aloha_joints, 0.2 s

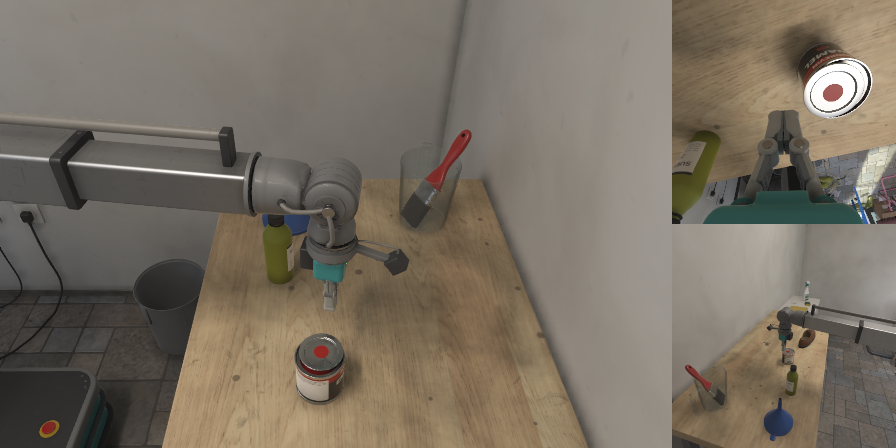R joints 8 208 208 -3 -90 4, 934 -140 122, -1 -6 -100, -21 -98 6, 0. Torso joints 677. Camera 925 -651 702, 2 76 -64, 100 -2 1
[0.145, 0.208, 0.208, -0.057, -1.575, 0.072, 0.00, 0.677]

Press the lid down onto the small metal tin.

[0.145, 0.208, 0.208, -0.055, -1.575, 0.071, 0.00, 0.648]
